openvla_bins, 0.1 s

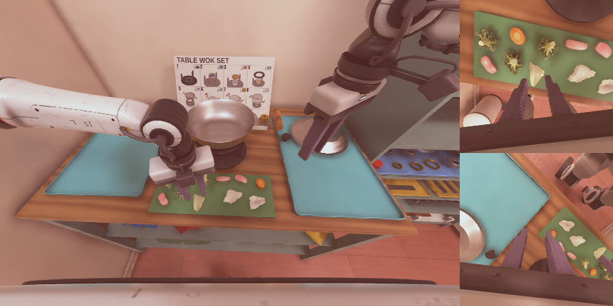R 197 -7 373, 0 64 77, -86 39 -33, 35. L -101 118 447, 0 64 77, 95 -23 19, 35. Base. Head 0 50. Camera 494, 0 -64 -77

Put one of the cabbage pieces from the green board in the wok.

128 128 128 128 128 128 70 128 133 134 128 128 128 109 128 128 128 128 128
